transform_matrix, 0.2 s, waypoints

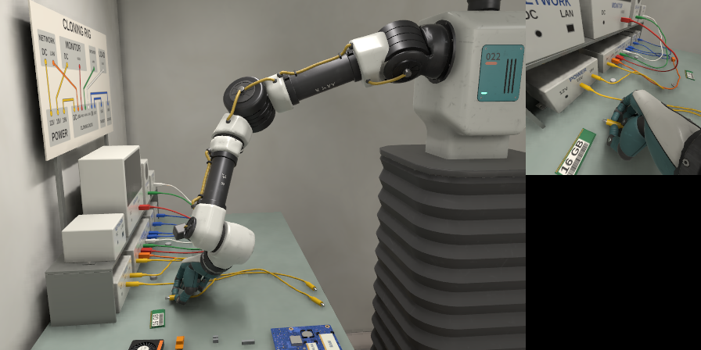R 14 -669 5, 11 -50 -86, -98 -21 0, 0, tips 15 35 106, 19 55 109, 7 45 63, -10 43 57, -22 42 51. Base. Camera 879 -542 470, -97 8 -21, 8 100 0
matrix: 0.176 -0.979 0.106 0.014 -0.839 -0.205 -0.504 -0.669 0.515 0.000 -0.857 0.005; gripper: 0.000; thumb: 0.015 0.035 0.106; index: 0.019 0.055 0.109; middle: 0.007 0.045 0.063; ring: -0.010 0.043 0.057; little: -0.022 0.042 0.051
base: 0.000 0.000 0.000

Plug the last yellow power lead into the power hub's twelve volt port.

matrix: 0.175 -0.979 0.105 0.014 -0.839 -0.204 -0.504 -0.669 0.515 0.000 -0.857 0.001; thumb: 0.016 0.040 0.104; index: 0.020 0.050 0.106
